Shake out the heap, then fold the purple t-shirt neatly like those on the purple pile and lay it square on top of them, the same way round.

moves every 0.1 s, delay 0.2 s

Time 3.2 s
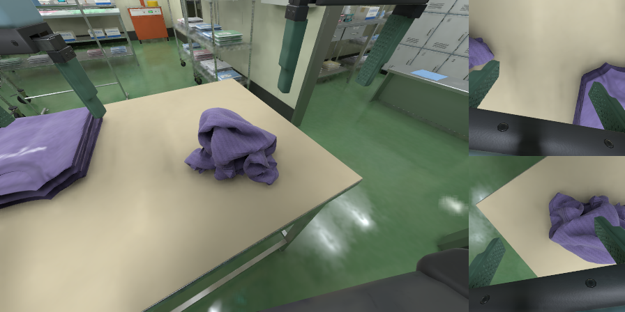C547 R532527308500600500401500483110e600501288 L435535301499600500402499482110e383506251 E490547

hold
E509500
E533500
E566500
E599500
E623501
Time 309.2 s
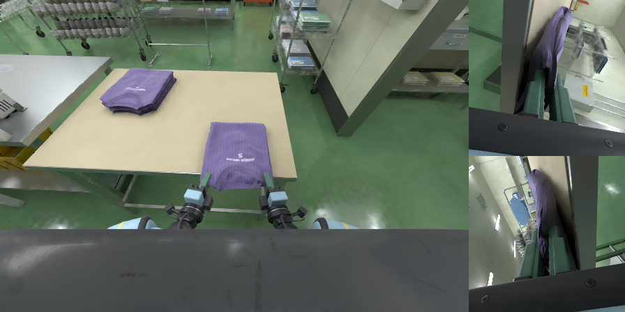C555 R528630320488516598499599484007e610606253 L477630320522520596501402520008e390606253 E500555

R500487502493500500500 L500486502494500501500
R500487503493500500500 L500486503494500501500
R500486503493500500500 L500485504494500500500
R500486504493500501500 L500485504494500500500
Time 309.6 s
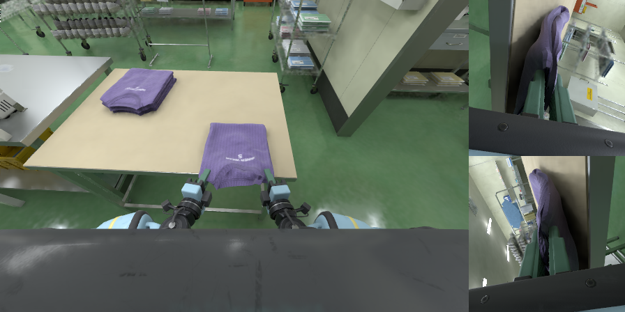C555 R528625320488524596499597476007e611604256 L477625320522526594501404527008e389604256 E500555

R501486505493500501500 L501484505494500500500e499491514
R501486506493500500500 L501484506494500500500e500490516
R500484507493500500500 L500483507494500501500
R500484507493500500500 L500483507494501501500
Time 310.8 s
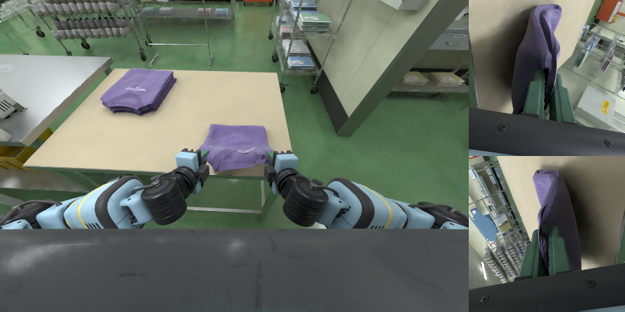C555 R529609327487546588498588453007e611596267 L477608327521546586502411546008e390596269 E500555

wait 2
R500492505498500500500 L501491504498500500500
R501483510496500501500 L501483509496500500500
R501479512496500501500e499486516 L501479512496501500500
R500480511496500500500 L500480512496501501500
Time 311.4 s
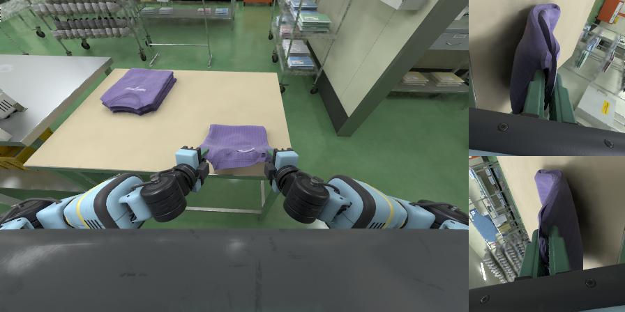C555 R529607328487548587498588452007e611595268 L477605329521547586502412548008e390595270 E500555

R500480511496500500500 L500480511496500501500
R501480511496500500500 L500480511496500500500
R501481511496500500500 L501480511496500500500
R501481511495500500500 L500480511496500501500
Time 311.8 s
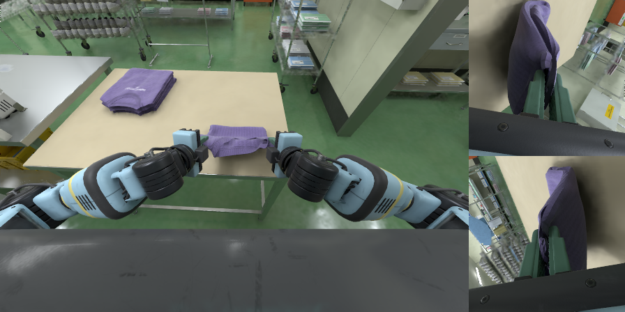C555 R529598333487553584497584446007e610590274 L477597333522553582503415553008e392590277 E500555

R501481511495500500500 L501481510495500500500
R500481510496500501500 L501481510495500500500
R500482510496500501500 L500481511496500500500
R501481510496500500500 L500481511496500500500
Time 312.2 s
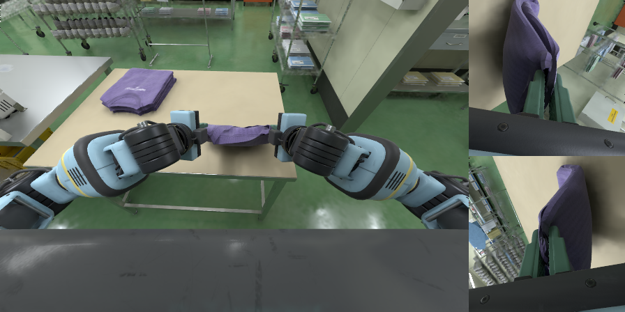C555 R530590338487558580497581441007e608585280 L478588338521558578503419559008e394585283 E500555

R501481510496500500500 L501482510496500501500
R500482510496500500500 L500482510496500501500
R500482510496500500500 L500482509496500500500
R500482509496500500500 L500481509497500500500
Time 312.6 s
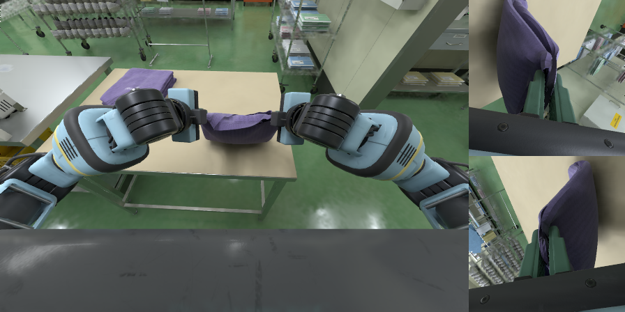C555 R530582342486563576496577436007e606580284 L478580343521563575503423564008e397579288 E500555

R501482509 L500482510497500500500
R501483509498500500500 L501482510
R501483510498500500500 L501483510498500500500
R500482510498500500500 L500482510
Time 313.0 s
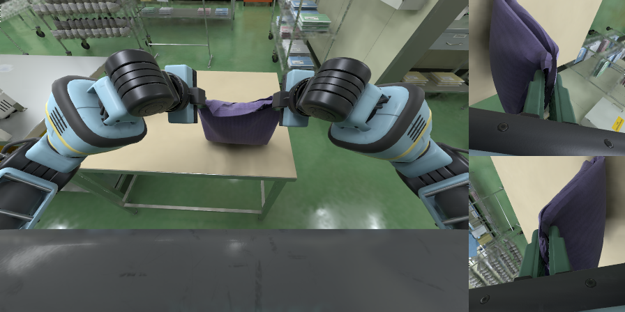C555 R530574346486566573496574433007e604575289 L478572347521567571503427568008e400574292 E500555

R500482509 L500482509498500500500
R500483508498500500500 L500482509498500500500
R501483509 L500483509
R501483509498500501500 L501483509498500500500
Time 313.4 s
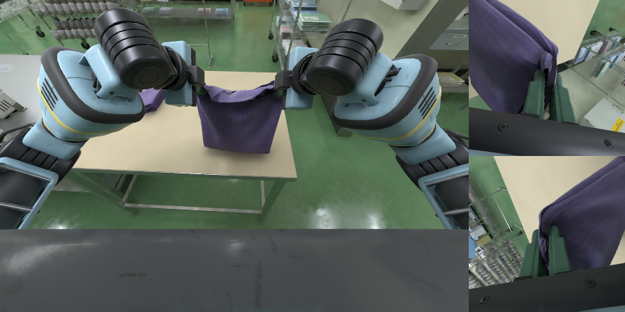C555 R530566351486568572496572431007e601570292 L478564351521569569503429570008e403568296 E500555

R500483509498500501500 L501483509
R500483509498500500500 L500483509498500501500
R500484508 L500484509
R500483508499500500500 L501483509498500500500
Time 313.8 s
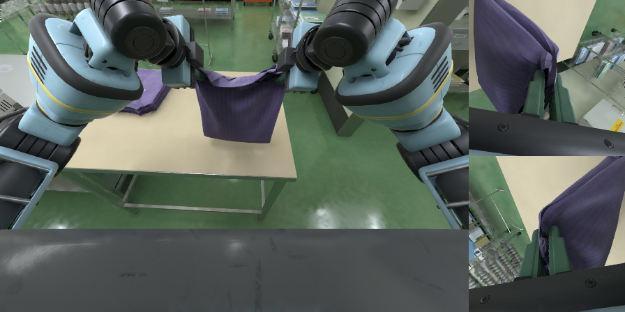C555 R530559355486571569496570428007e598565295 L478557355521571568504430572008e406563299 E500555

R501484508498500500500 L500484508
R501484508498500500500 L500483508498500500500
R500484508498500500500 L500484508
R500484508498500500500 L501484508499500500500
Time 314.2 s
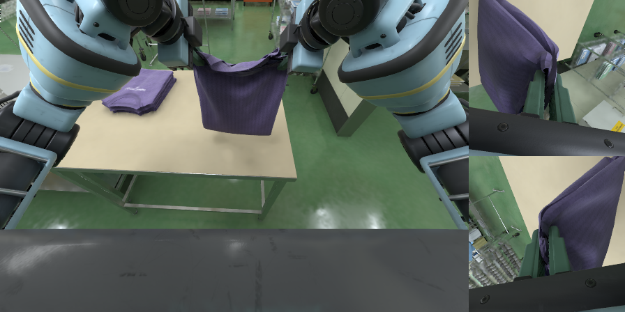C555 R531552358486572567496568427007e596559298 L478550359521573566504432574008e409557301 E500555

R501484508 L500484508498500500500
R500485507498500500500 L500485508
R500485507 L500485508498500500500
R500486507499500500500 L500486507
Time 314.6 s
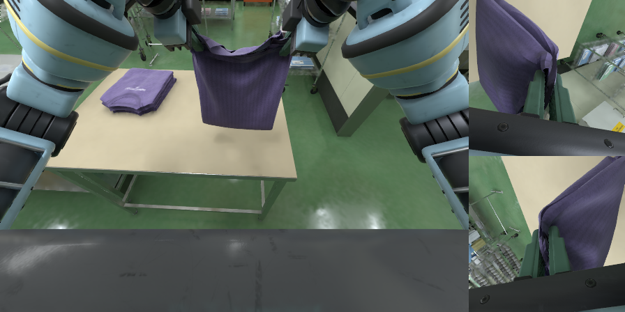C555 R531545362486574566496566425007e593554300 L479543363521574563504435575008e412552303 E500555

R500491504499500500500 L501491504
hold
hold
L499499500
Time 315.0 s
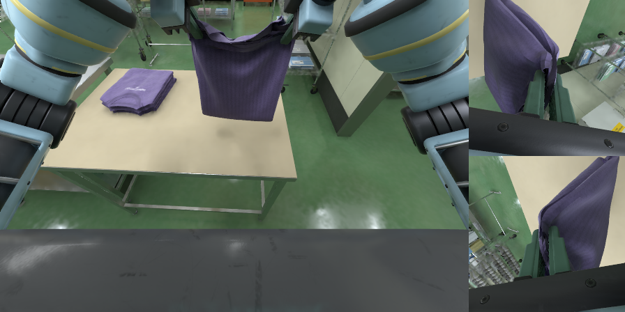C555 R531541364486575564496564423007e590549301 L479539365521575562504436577008e415547304 E500555

hold
hold
hold
hold
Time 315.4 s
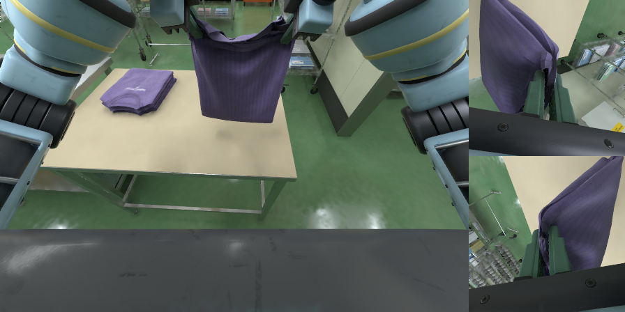C555 R531541364486575564496564424007e590549301 L479538365521575562504436576008e415547304 E500555

L500500500499500500500
hold
hold
hold
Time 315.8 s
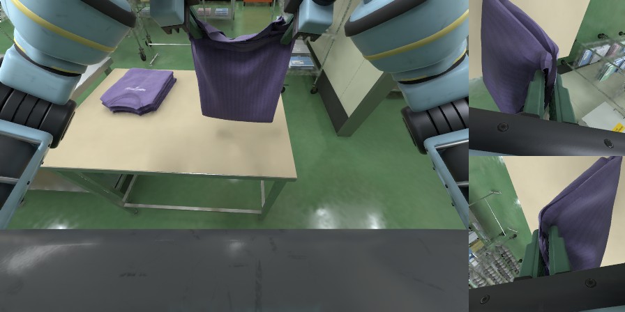C555 R531541364486575564496564424007e590549301 L479539365521576562504436577008e415547304 E500555

hold
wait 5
B501501500
B502503500
B502506499
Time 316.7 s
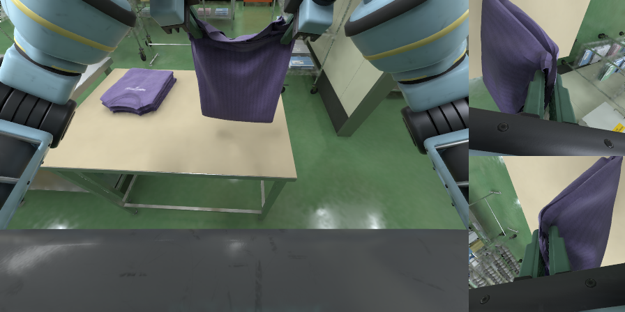C555 R531541364486575564496564424007e590549301 L479539365521576562504436577008e415547304 E500555

B503508499
B505511499
B507514499
B508516499
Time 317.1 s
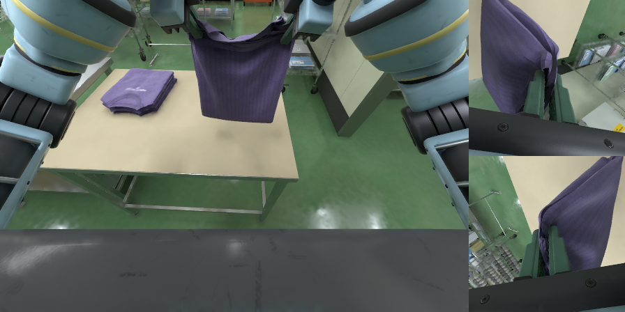C555 R531541364486575564496564424007e590549301 L479539365521576562504436577008e415547304 E500555

B509518499
B510520499
B510522498
B511524498
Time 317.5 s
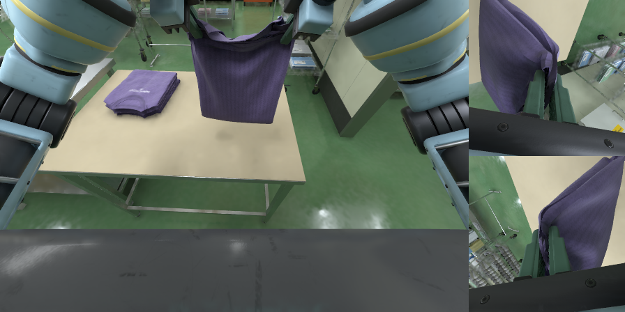C555 R531541364486575564496564424007e590549301 L479539365521576562504436577008e415547304 E500555

B513527498
B514529498
B514530498
B515532497
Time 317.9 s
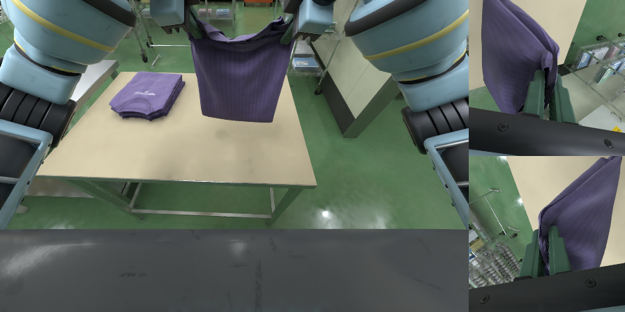C555 R531541364486575564496564424007e590549302 L479538365521576562504436577008e415547304 E500555

B516533497
B517535497
B517536498
B518537498
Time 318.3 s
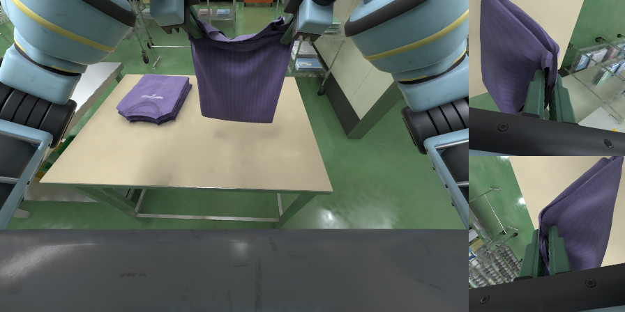C555 R531541364486575564496564424007e590549302 L479538365521576562504436577008e415547304 E500555

B518538497
B518539497
B518539497
B519539497
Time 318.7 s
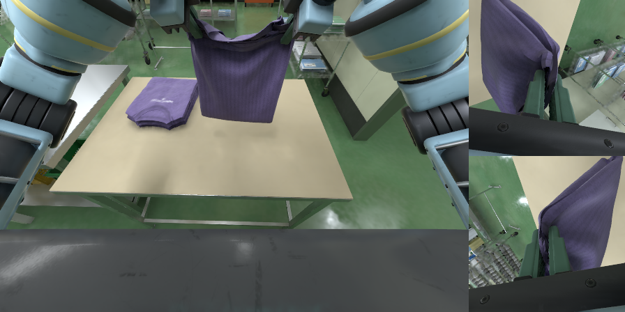C555 R531541364486575564496564424007e590549301 L479538365521576562504436577008e415547304 E500555

B519540497
B519540497
B519540497
B519540497
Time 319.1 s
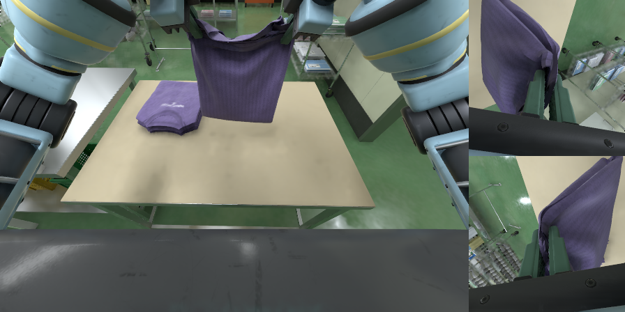C555 R531541364486575564496564424007e590549301 L479538365521576562504436577008e415547304 E500555

B519539497
B519538497
B518538497
B518537497
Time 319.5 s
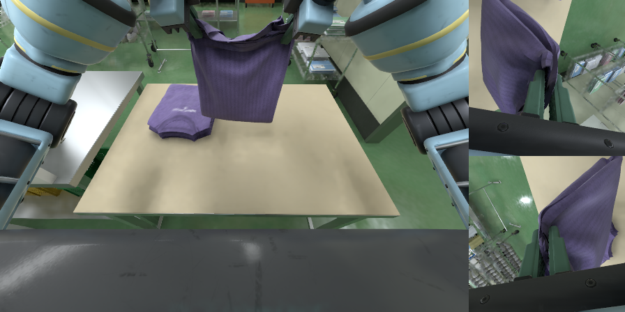C555 R531541364486575564496564424007e590549301 L479539365521576562504436577008e415547304 E500555

L500500499 B517536497
B516535498
R501500500 B516533498
B515531497
